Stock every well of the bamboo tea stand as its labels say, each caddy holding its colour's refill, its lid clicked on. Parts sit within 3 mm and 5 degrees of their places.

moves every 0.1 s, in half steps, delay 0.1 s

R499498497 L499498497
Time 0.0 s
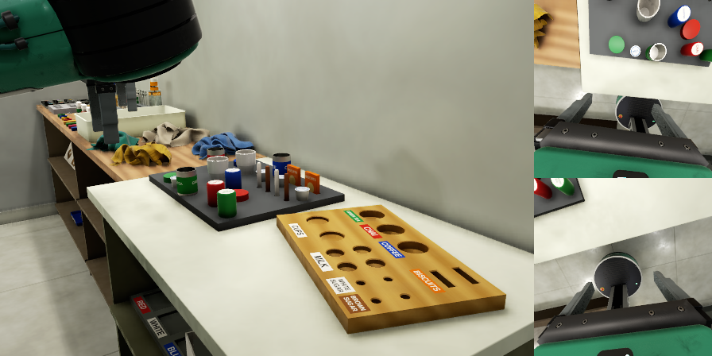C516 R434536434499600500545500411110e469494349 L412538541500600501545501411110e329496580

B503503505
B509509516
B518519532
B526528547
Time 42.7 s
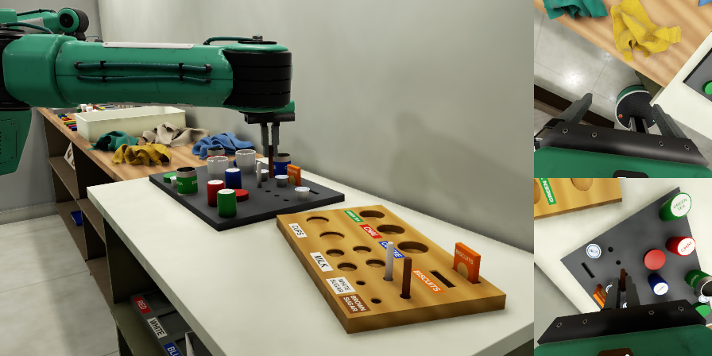C516 R500567522500600500402500478010e493514431 L357538614500600500579501438110e265496615

R528490393
R528494393
R528498393
R528500393
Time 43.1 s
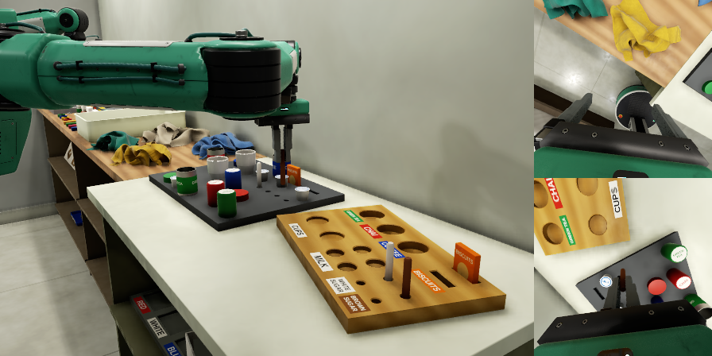C516 R506566500500600500402500478010e489513411 L357538614500600500579501438110e265496615

R528498393
R528498393
R528498393
R529498394
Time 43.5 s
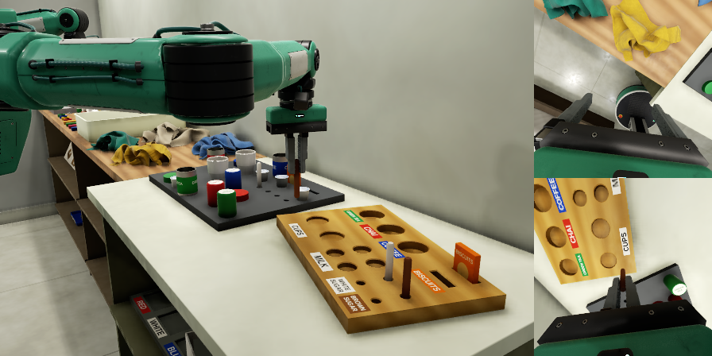C516 R512566477500600500402500478010e480511392 L357538614499600500579501438110e265496615

R528498393
R528498393
R527498395e454496446
R527498395e455498450
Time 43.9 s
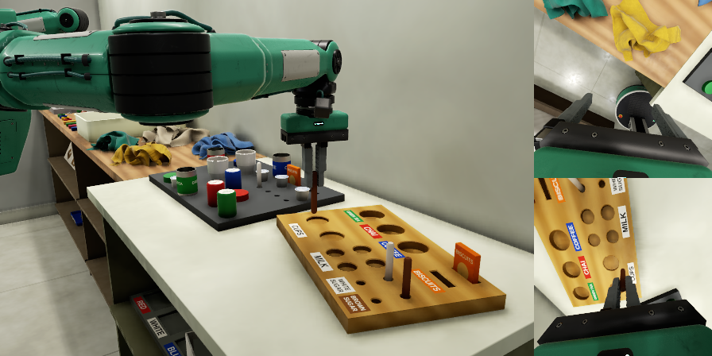C516 R519566455500600500402500478010e470509377 L357538614499600500579501438110e265496615

R527498395e457498457
R528498393e460498462
R528498393
R527498395
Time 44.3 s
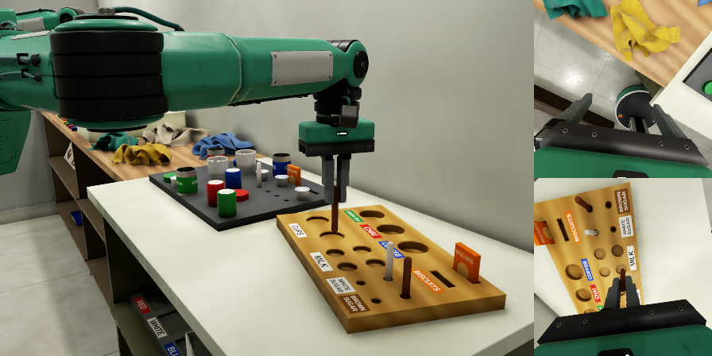C516 R525566432500600500402500478010e460508367 L357538614499600501579501438110e266496615

R527502395
R527508395
R525516401
R522524412e485504489
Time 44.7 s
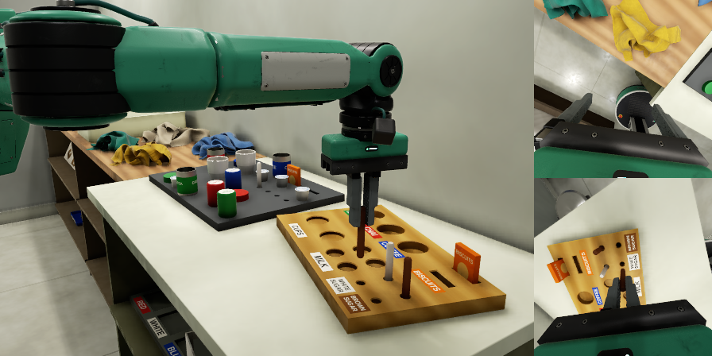C516 R531568410500600500402500478010e453507362 L357538614499600501579501438110e266496615

R512526441
R507524471
R501514490
hold
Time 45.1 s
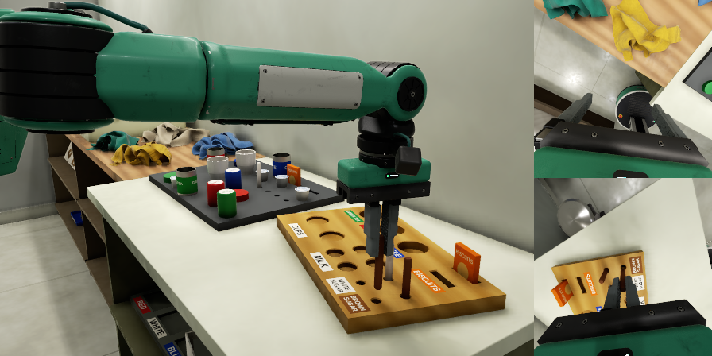C516 R534573399500600500402500478010e450507360 L357538614499600501579501438110e266496615

R497496501501500498500
hold
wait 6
R496496501
hold
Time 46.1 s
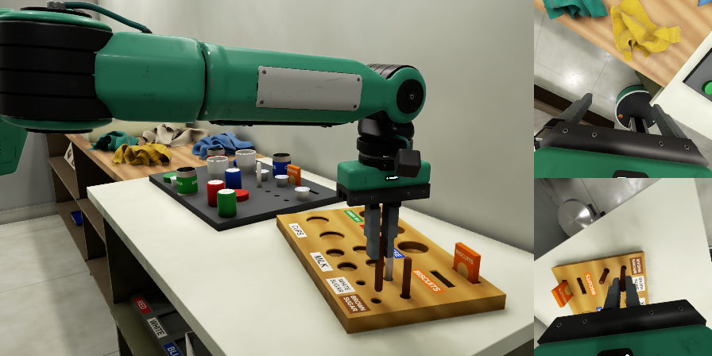C516 R535573399500600500402500478010e450507360 L357538614499600501579501438110e266496615

hold
hold
R496510501
R495520503
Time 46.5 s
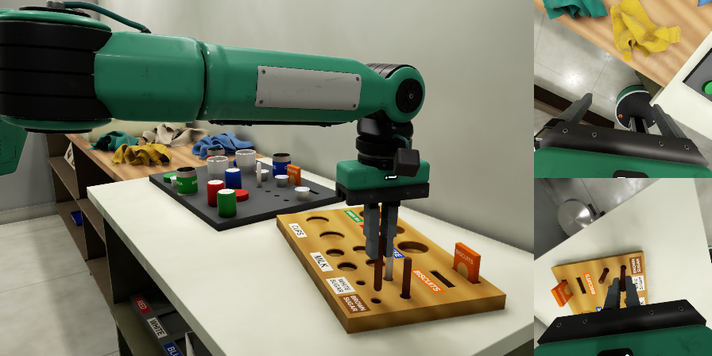C516 R534573399500600500402500478010e450507360 L357538614499600501579501438110e266496615

R495522503
R496520501
R496516501
R498514499
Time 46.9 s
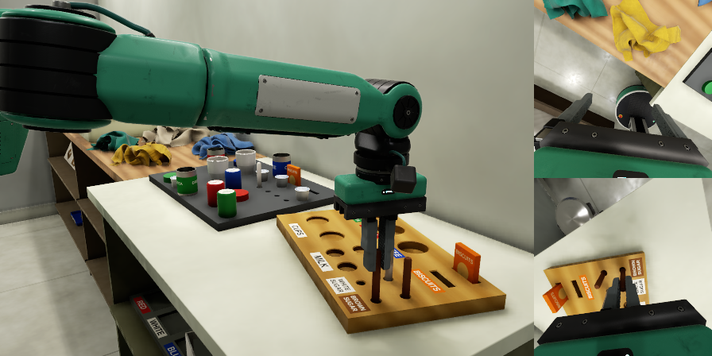C516 R534579400500600500402500478010e450507360 L357538614499600501579501438110e266496615

R498514499
R498514499
R497508501
R497504501
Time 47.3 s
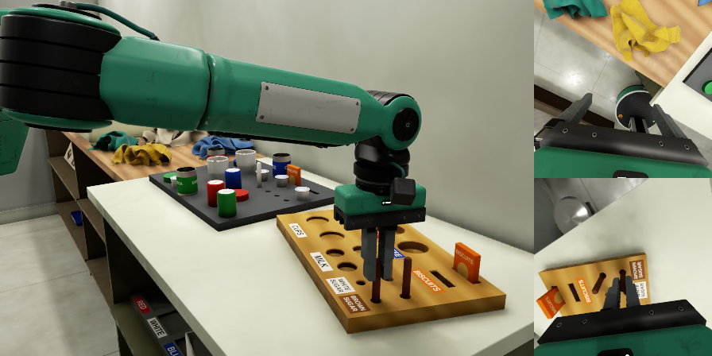C516 R534582399500600500402500478010e451507361 L357538614499600501579501438110e266496615

hold
hold
hold
hold
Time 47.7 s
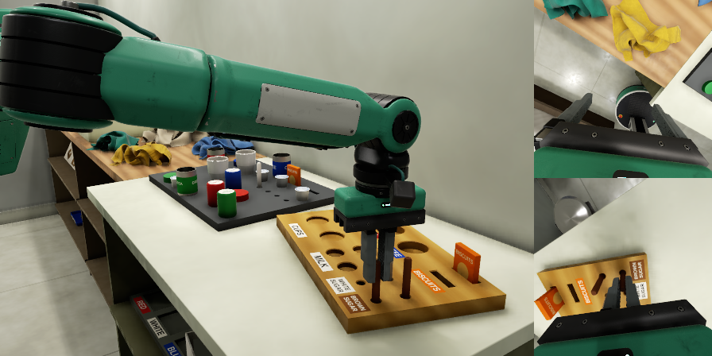C516 R534583400500600500402500478010e451507361 L357538614499600501579501438110e266496615

R498498499500500500509
hold
hold
R497488501
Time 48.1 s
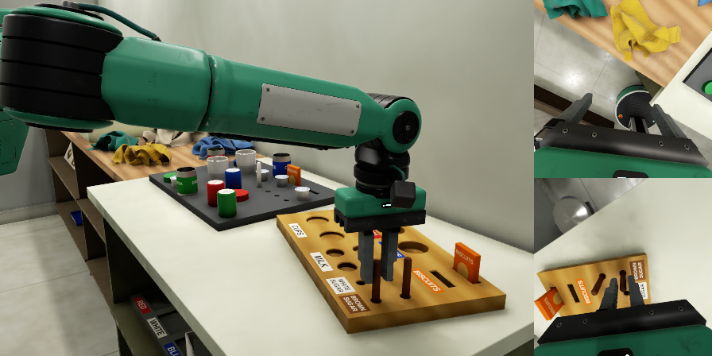C516 R534583400500600500402500478019e451507361 L357538614499600501579501438110e266496615

R496474505
R489460522
R482450549e502508501
R474452574
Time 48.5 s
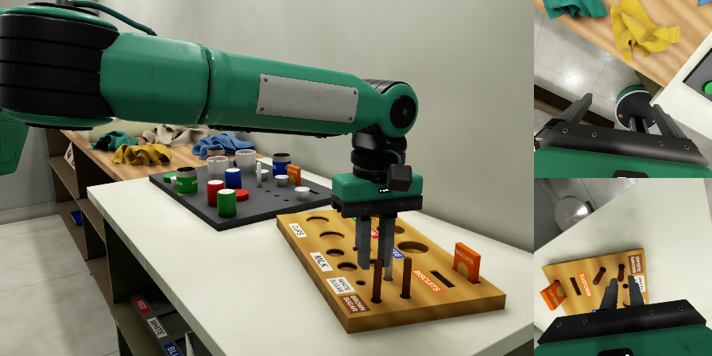C516 R533577403500600500402500478019e451506361 L357538614499600501579501438110e266496615

R471464592500500500506
R469478599
R467486603
R467492603
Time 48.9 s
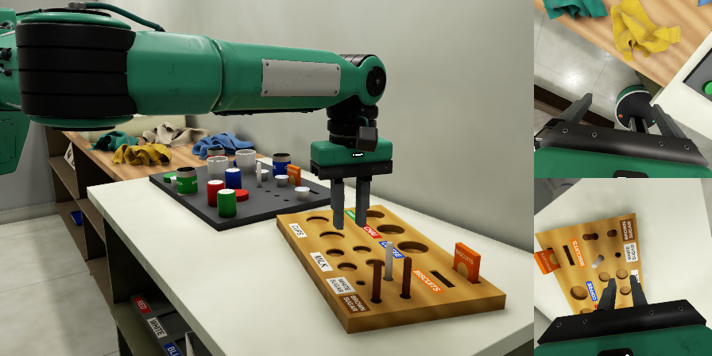C516 R527571423500600500402500478025e454507363 L357538614499600501579501438110e266496615

R465496602
R467498603
R467498603
R467498603
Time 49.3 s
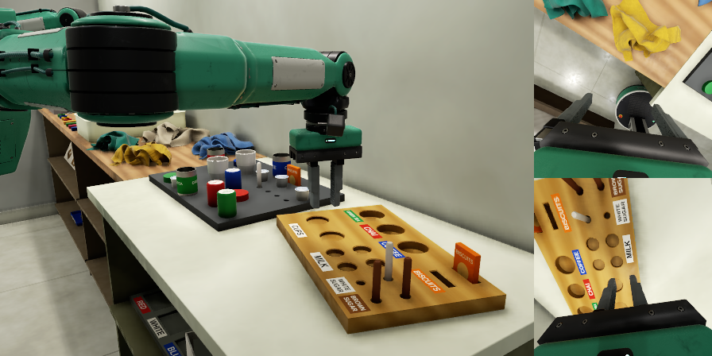C516 R520570445500600500402500478025e462508370 L357538614499600501579501438110e266496615

R467498603
R467498603
R467496603
R467496603
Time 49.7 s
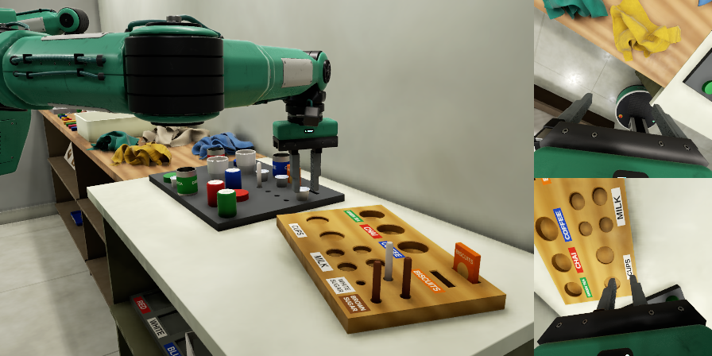C516 R514570467500600500402500478025e472509381 L357538614499600501579501438110e266496615

R465498602
R465498602e549508583
R467498603e546504588
R469496604e542504593
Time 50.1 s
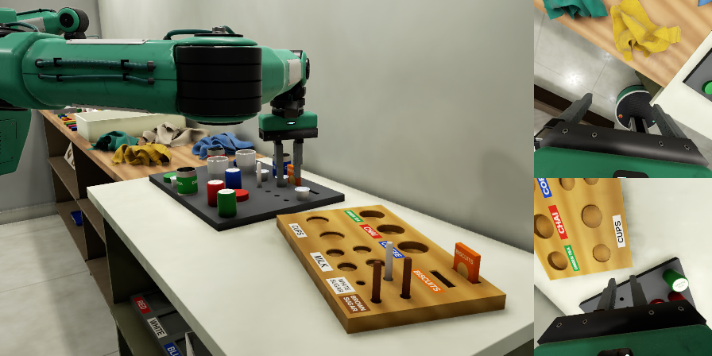C516 R507570489500600500402500478025e483512396 L357538614499600501579501438110e266495615

R467498603e537506596
R467498603
R467498603
R467500603
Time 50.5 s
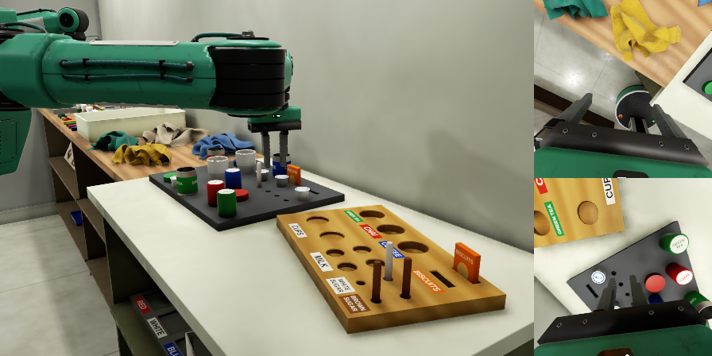C516 R500570511500600500402500478025e490513416 L357538614499600501579501438110e265495615

R465500602
R469502599
R471506592
R477508572e501500576
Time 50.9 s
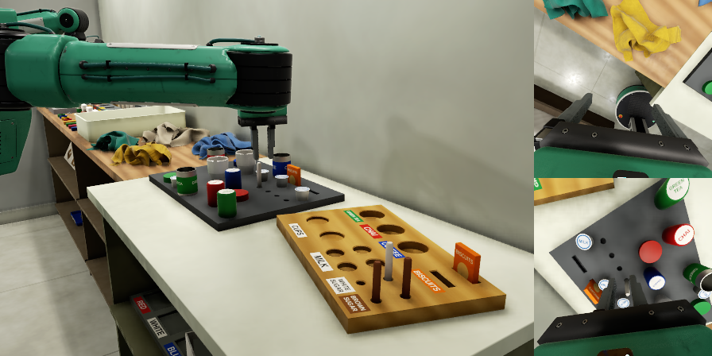C516 R494571533500600500402500478025e494515437 L357538614499600501579501438110e265495615

R483510547
R491508522
hold
hold
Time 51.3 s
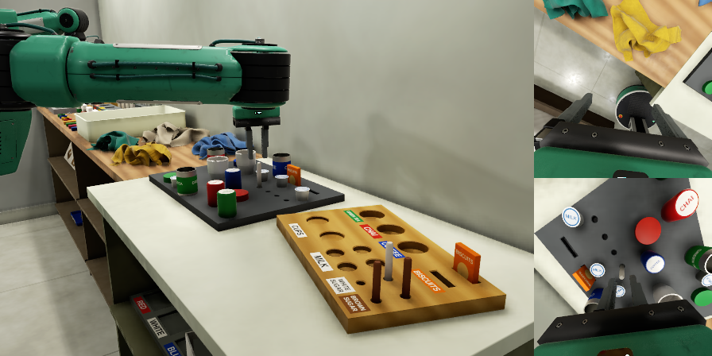C516 R491573542500600500402500478025e494515449 L357538614499600500579501438110e265496615

hold
hold
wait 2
R501498496
hold
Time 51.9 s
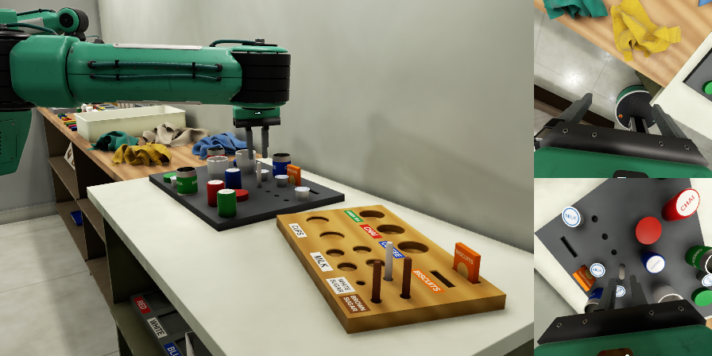C516 R491573542500600500402500478025e494515449 L357538614499600500579501438110e265496615

hold
hold
R501508498
R503520499500502500500
R501540498
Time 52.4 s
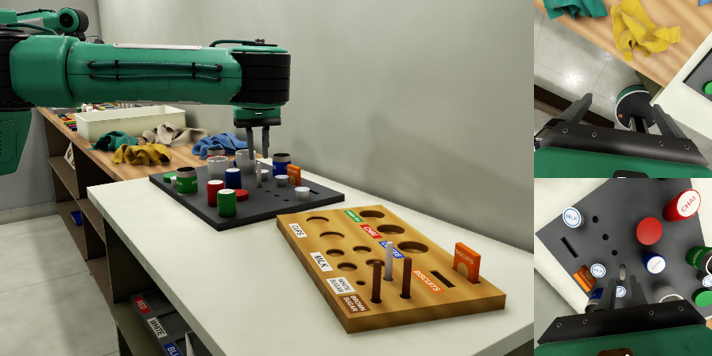C516 R491574542500600500402500478025e494515448 L357538614500600500579501438110e265496615

R501550498
R499536497
R498514499
R498500499
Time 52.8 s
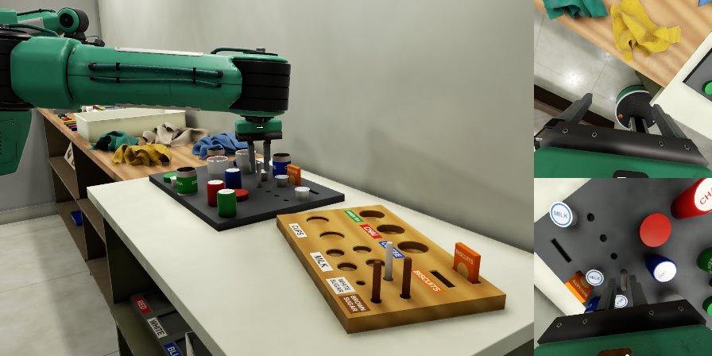C516 R492583542500600500402500479025e494519449 L357538614499600500579501438110e265496615

hold
R499496497500500500484
hold
hold
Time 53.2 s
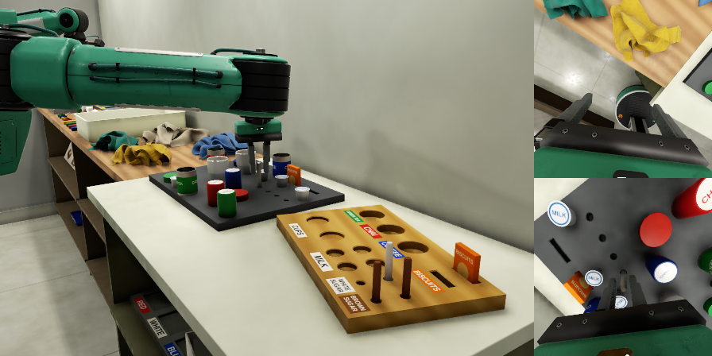C516 R492583542500600500402500479013e494519449 L357538614499600500579501438110e265496615

hold
hold
R498500499500500500497
hold
hold
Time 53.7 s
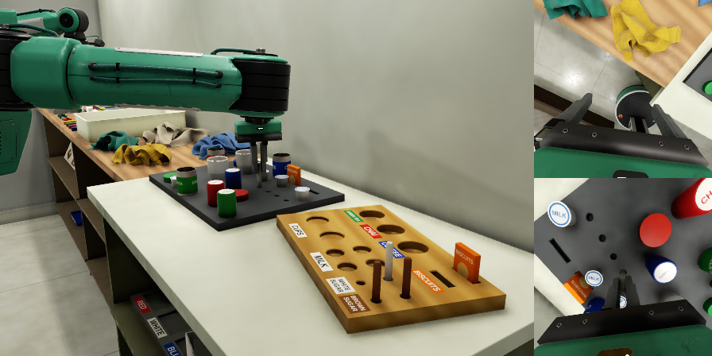C516 R492583542500600500402500479010e494519449 L357538614499600500579501438110e265496615

hold
R499484497
R499468497
R499448496
R502436488
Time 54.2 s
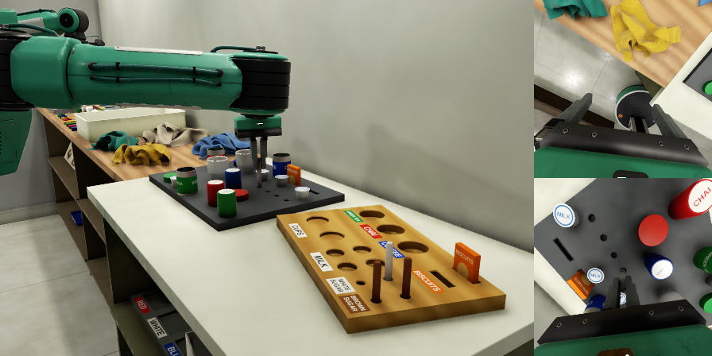C516 R492579542500600500402500479010e494518449 L357538614499600500579501438110e265496615

R510438461
R519454433
R527472410
R530482400
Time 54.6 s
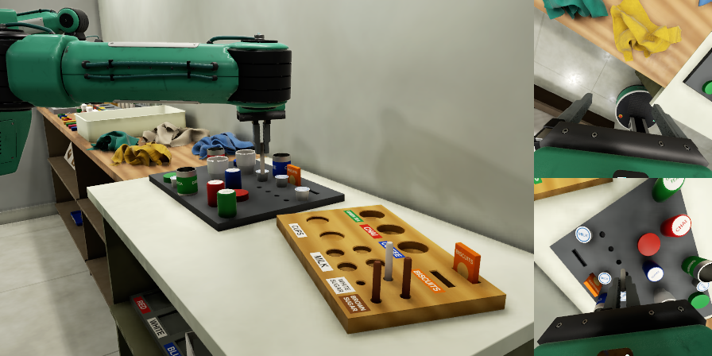C516 R495568532500600500402500479010e494514441 L357538614500600500579501438110e265496615

R529490396
R529494396
R529498396
R531498396
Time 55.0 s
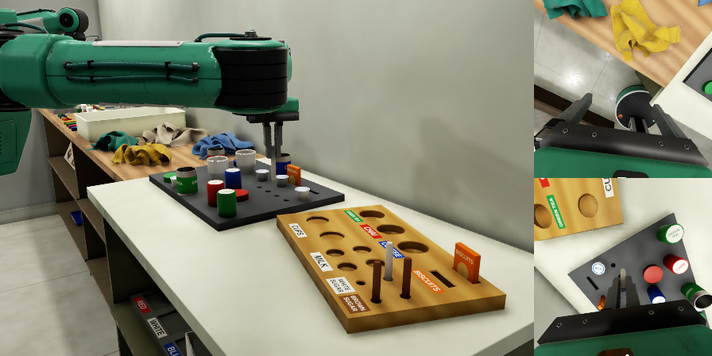C516 R501566510500600500402500479010e491513420 L357538614500600500579501438110e265496615

R531498396
R529498396
R529498396
R529498396
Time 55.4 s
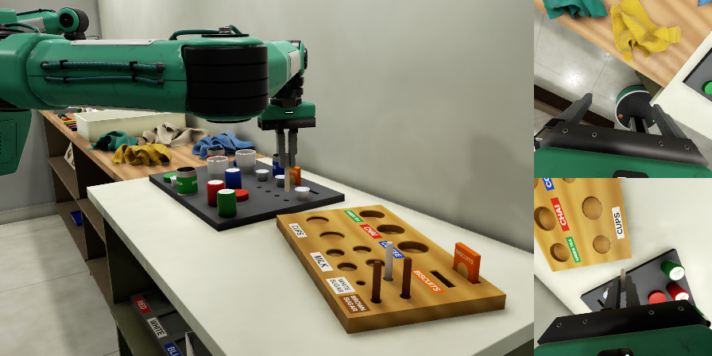C516 R508566488500600500402500479010e484512400 L357538614499600500579501438110e265496615

R529498396
R528498398
R530498398
R531498396
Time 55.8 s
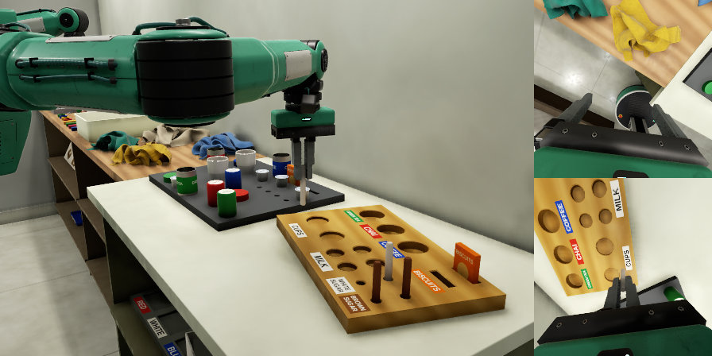C516 R515566466500600500402500479010e475510384 L357538614499600500579501438110e265496615

R529498396e456496448
R528498398e456500453
R528498398e459500458
R529498396e460496462
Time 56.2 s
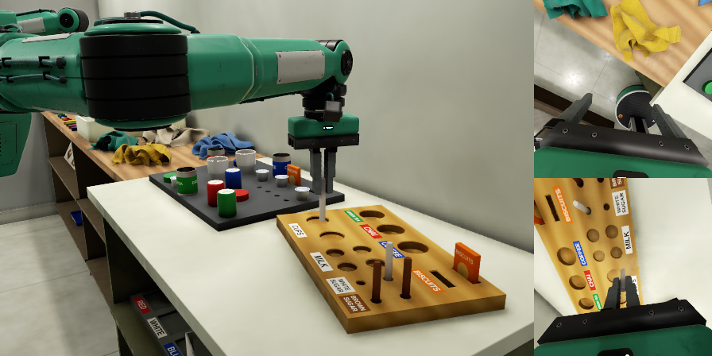C516 R521566444500600500402500479010e465509372 L357538614499600500579501438110e266496615

R529502396e464498468
R528508398
R528516406
R524524417
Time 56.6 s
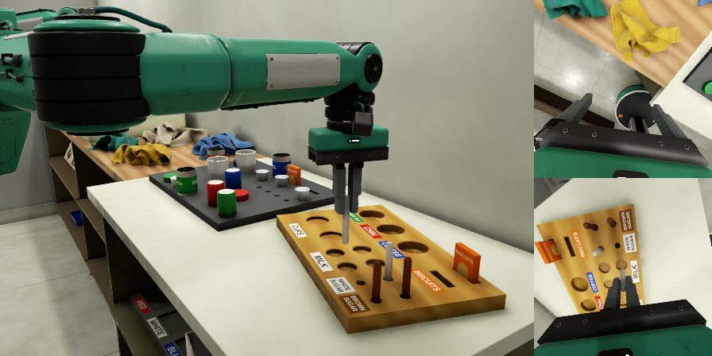C516 R528567422500600500402500479010e456508364 L357538614499600501579501438110e266495615

R516526444
R505524470
R501514492
hold
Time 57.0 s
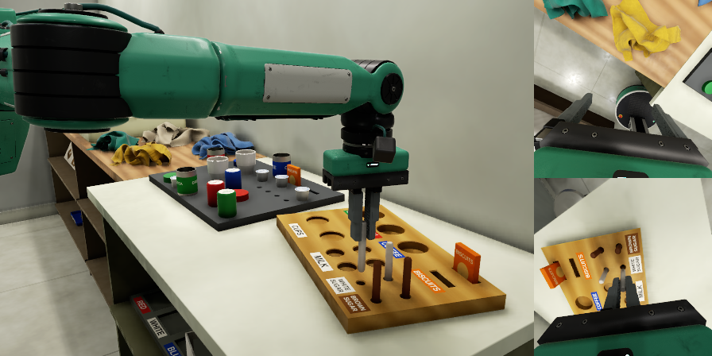C516 R531573412500600500402500479010e453507362 L357538614499600501579501438110e266496615

hold
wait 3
R496496501
hold
hold
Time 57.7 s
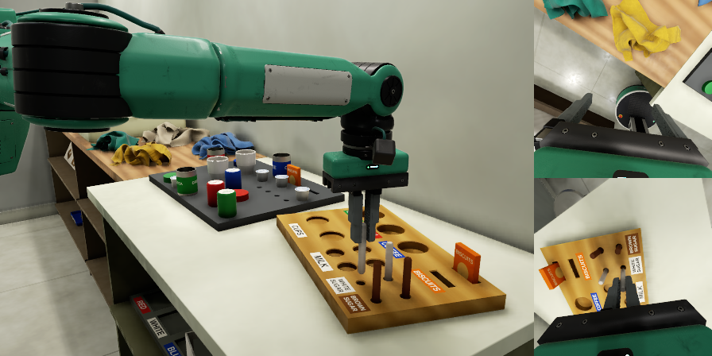C516 R531573412500600500402500479010e453507362 L357538614499600501579501438110e266496615

hold
R498508499
R499520497
R499522497
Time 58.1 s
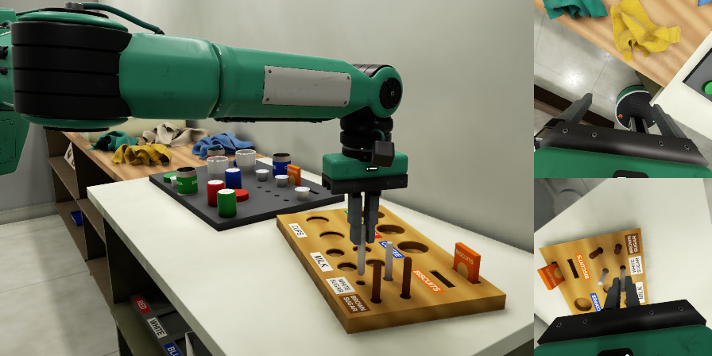C516 R531575412500600500402500479010e453507362 L357538614499600501579501438110e266496615

R498518499
R496516501e502508501
R496516501
R498514499
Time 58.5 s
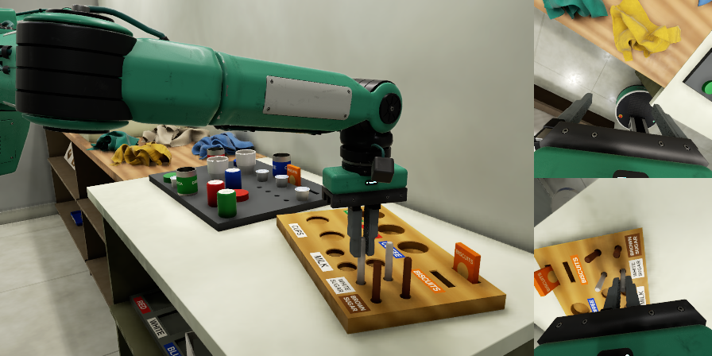C516 R531579412500600500402500479010e454508363 L357538614499600501579501438110e266496615

R498514499
R498508499
R497502501
hold
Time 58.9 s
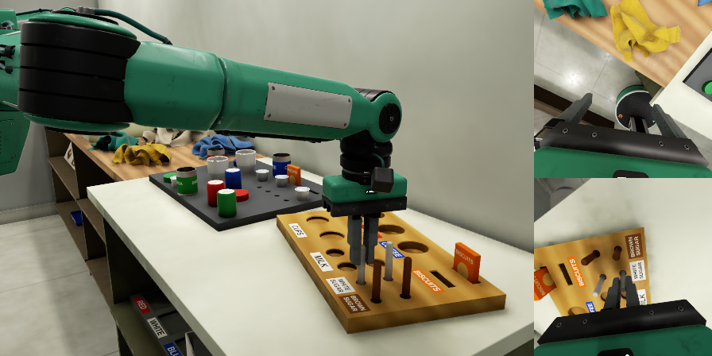C516 R531582412500600500402500479010e454508363 L357538614499600501579501438110e266496615

R498498499
hold
hold
R497498501501498498509
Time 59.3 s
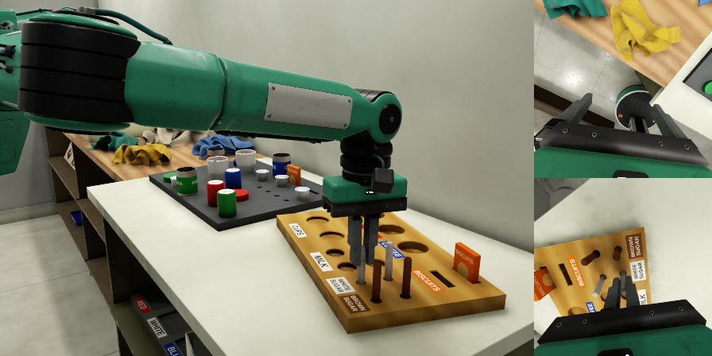C516 R531582412500600500402500479010e454508363 L357538614499600501579501438110e266496615

hold
R496496499500500500500
hold
R498496499
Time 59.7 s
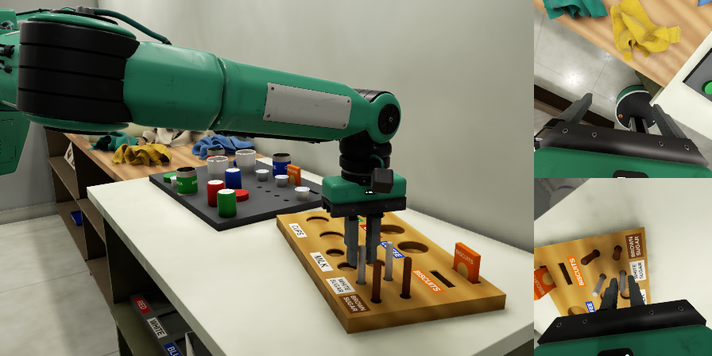C516 R531582412500600500402500478019e454508363 L357538614499600501579501438110e266496615

R498484499
R497470503
R494452519
R491444541
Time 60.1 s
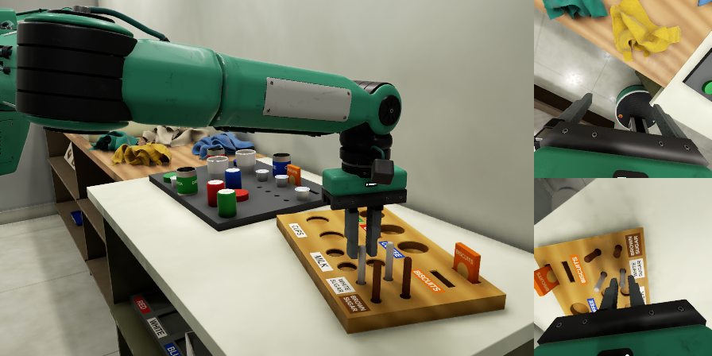C516 R531578413500600500402500479019e454508363 L357538614499600501579501438110e266496615

R488452572
R485468594500500500530
R484480604
R483488606
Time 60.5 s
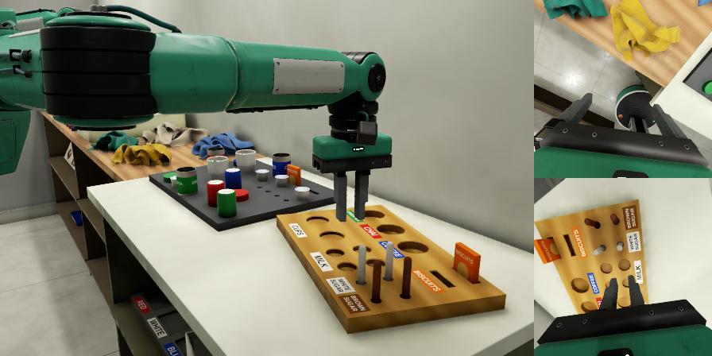C516 R529570429500600500402500478030e458508366 L357538614499600501579501438110e266496615

R483492606
R482496603
R481498605
R483498606
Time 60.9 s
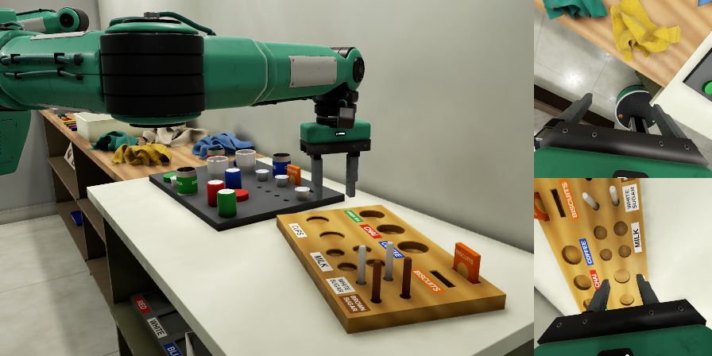C516 R526569451500600500402500479049e468509376 L357538614499600501579501438110e266496615

R483498608
R483496606
R483496606
R483498606e547504582
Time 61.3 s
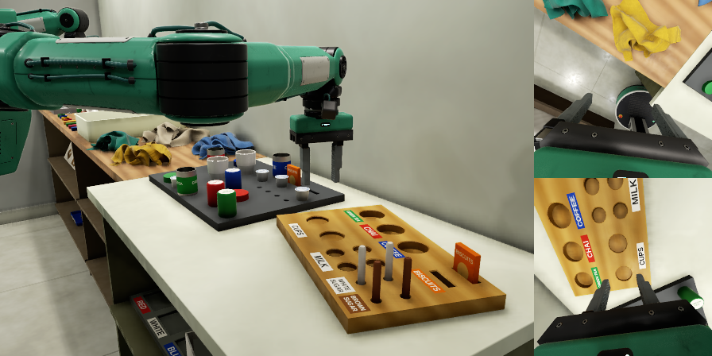C516 R522569474500600500402500479049e479511389 L357538614499600501579501438110e266496615

R483500606e544500585
R483504606
R484512604
R485522600
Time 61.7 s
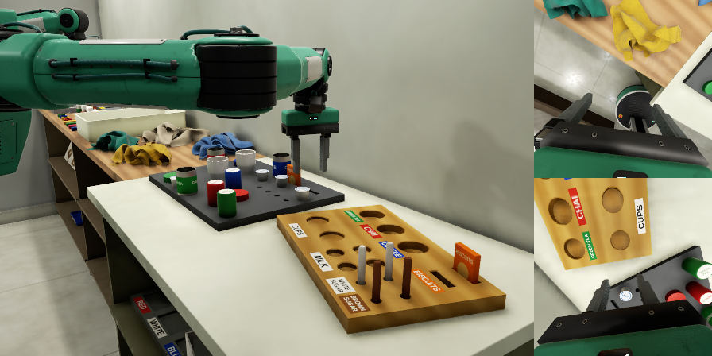C516 R519570497500600500402500479049e487512407 L357538614499600501579501438110e265496615

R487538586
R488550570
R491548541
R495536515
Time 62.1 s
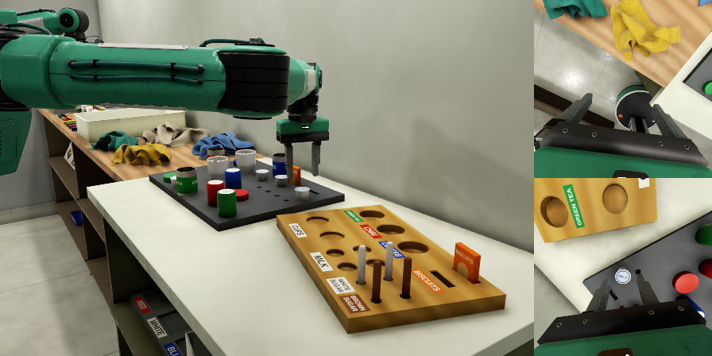C516 R517579515500600500402500478049e492515423 L357538614499600500579501438110e265496615

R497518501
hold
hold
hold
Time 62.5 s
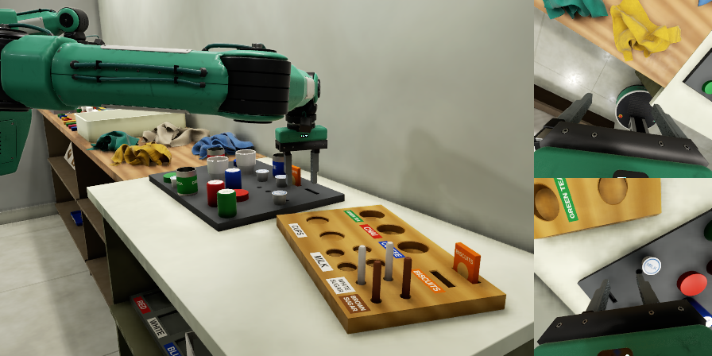C516 R517583516500600500402500479049e492517426 L357538614499600501579501438110e265496615

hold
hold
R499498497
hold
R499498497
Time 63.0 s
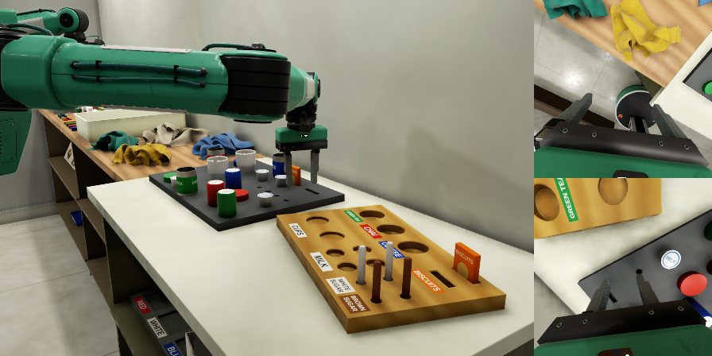C516 R517583515500600500402500478049e492517426 L357538614499600500579501438110e265496615

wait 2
R493486496
R482476490
R454472479
R427480466
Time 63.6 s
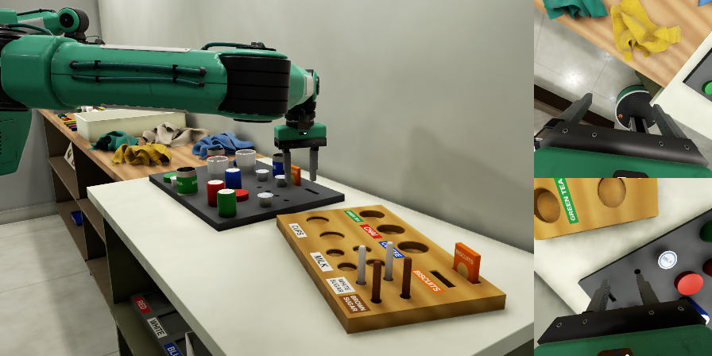C516 R515581514500600500402500479049e492516424 L357538614499600500579501438110e265496615

R414494460
R416510461e489496461
R441522473e493496475
R471524487
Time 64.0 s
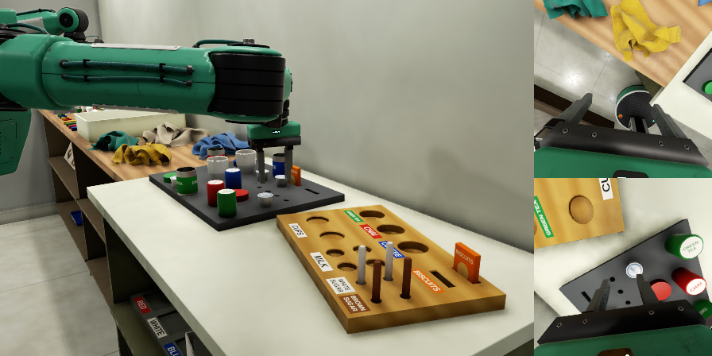C516 R499579507501600500402501478049e490515414 L357538614499600500579501438110e265495615

R489516494
hold
hold
hold
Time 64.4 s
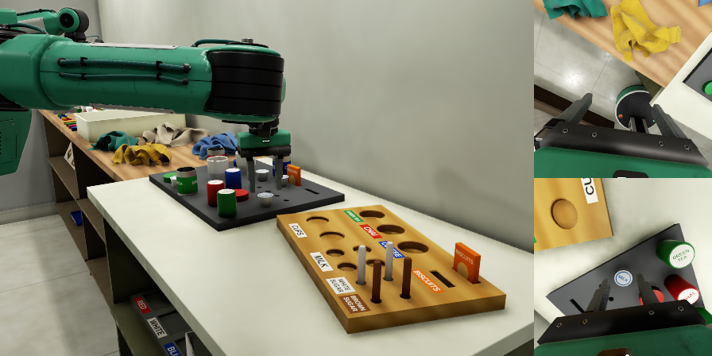C516 R495583505500600500402500479049e489515413 L357538614499600500579501438110e266496615

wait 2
R498506499
R498516499
R498524499
R498526499
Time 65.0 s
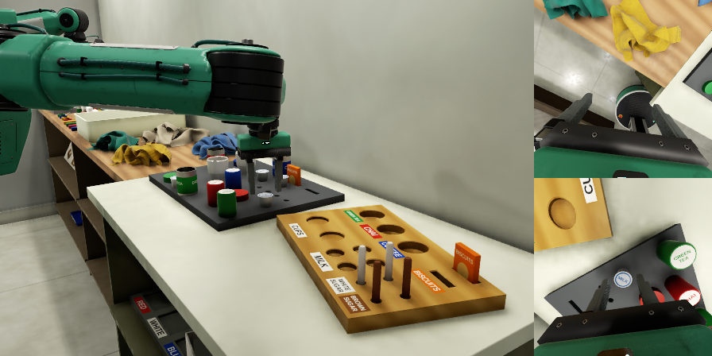C516 R495585505500600500402500478049e489516413 L357538614499600501579501438110e265496615

R498518499
R499508497
hold
R498498499
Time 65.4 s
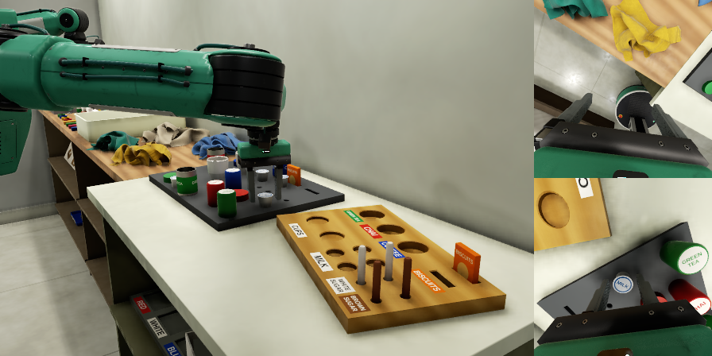C516 R495589505500600500402500478049e489517413 L357538614499600500579501438110e265496615

R498496499500500500482
hold
hold
hold
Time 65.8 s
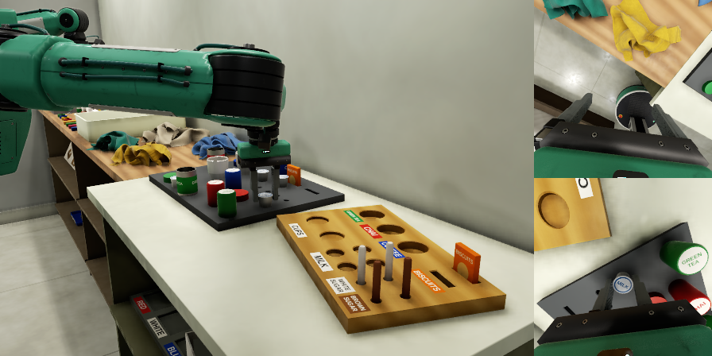C516 R495589505500600500402500478034e489517413 L357538614499600500579501438110e265496615

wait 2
R498484499
R499468496
R511452478
R524446457
